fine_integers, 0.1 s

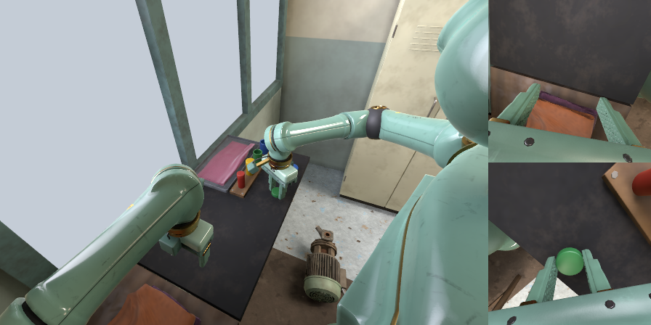R 483 -159 813, 0 0 -100, 99 -16 1, 36. L 458 182 907, 16 5 -99, -92 -35 -17, 80. Base. Camera 168 254 1377, 57 -50 -65, -69 -73 -4
48276,-15899,81319,23895,20307,17,3561,45785,18170,90741,-24675,17112,-1485,8038,0,0,0

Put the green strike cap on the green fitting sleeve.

49694,-16562,84720,23906,20302,12,2969,45778,18171,90749,-24676,17139,-1518,8039,8,5,-5
